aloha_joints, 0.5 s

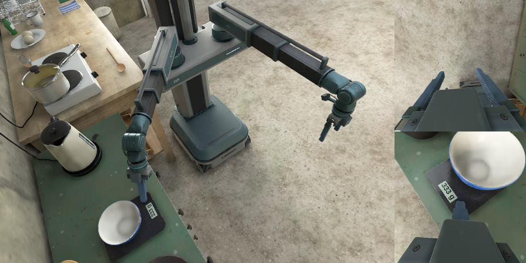R joints 39 91 91 0 -59 1, 597 -617 34, 40 -33 -86, -64 -76 0, 0. L joints 0 143 200 0 -90 0, 794 169 0, 0 0 -100, 0 -100 0, 80. Torso joints 550. Camera 1050 -525 878, -56 23 -80, 53 84 -13
[0.000, 0.143, 0.200, -0.001, -1.572, 0.000, 1.00, 0.684, 0.091, 0.091, -0.005, -1.028, 0.019, 0.00, 0.550]

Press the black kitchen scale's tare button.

[0.000, 0.143, 0.200, -0.001, -1.572, 0.000, 1.00, 0.679, 0.057, 0.057, -0.012, -0.757, 0.029, 0.50, 0.549]
